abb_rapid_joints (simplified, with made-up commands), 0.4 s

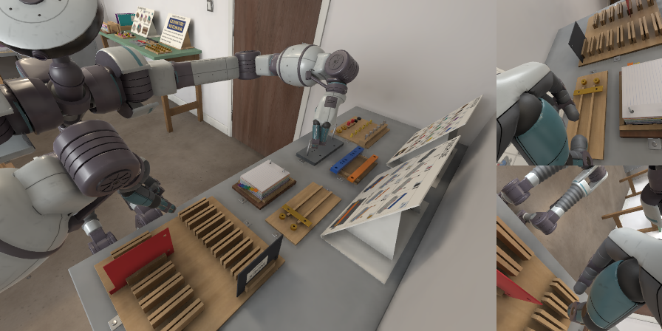R joints 112 40 -59 117 -61 89 78, 569 -8 154, 26 47 -84, -96 18 -19, 4, tips 21 41 153, 24 76 155, 9 54 93. L joints 130 75 -81 87 120 -81 -54, 713 488 161, 0 0 -100, -38 93 0, 12, tips 24 -35 133, 26 -81 135, 8 -54 93. Torso joints 272. Base. Camera 948 -196 584, -47 63 -62, 77 64 6
T_ROB_R: MoveAbsJ [112.2,39.7,-59.0,116.9,-60.7,89.4,78.2], v10, fine, tool0;
T_ROB_R: g_MoveTo 4.0;
T_ROB_R: Set_thumb [21.1,40.6,152.8];
T_ROB_R: Set_index [24.2,75.9,154.7];
T_ROB_R: Set_middle [8.9,54.1,92.9];
T_ROB_L: MoveAbsJ [130.0,74.7,-80.8,87.5,120.3,-80.5,-54.3], v10, fine, tool0;
T_ROB_L: g_MoveTo 12.1;
T_ROB_L: Set_thumb [24.3,-35.1,133.3];
T_ROB_L: Set_index [26.2,-81.0,135.4];
T_ROB_L: Set_middle [8.3,-54.1,92.6];
Set_torso [272.4];
Set_base [0.0,0.0,0.0];

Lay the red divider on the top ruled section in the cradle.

T_ROB_R: MoveAbsJ [107.5,48.9,-54.7,111.4,-47.8,95.1,73.6], v300, fine, tool0;
T_ROB_R: g_MoveTo 4.2;
T_ROB_R: Set_thumb [21.0,40.7,152.8];
T_ROB_R: Set_index [23.9,76.4,154.2];
T_ROB_R: Set_middle [8.9,54.1,93.0];
T_ROB_L: MoveAbsJ [130.0,74.7,-80.8,87.4,120.3,-80.5,-54.3], v10, fine, tool0;
T_ROB_L: g_MoveTo 11.9;
T_ROB_L: Set_thumb [24.4,-34.7,133.3];
T_ROB_L: Set_index [26.2,-81.0,135.5];
T_ROB_L: Set_middle [8.4,-54.7,91.8];
Set_base [0.1,0.2,0.0];
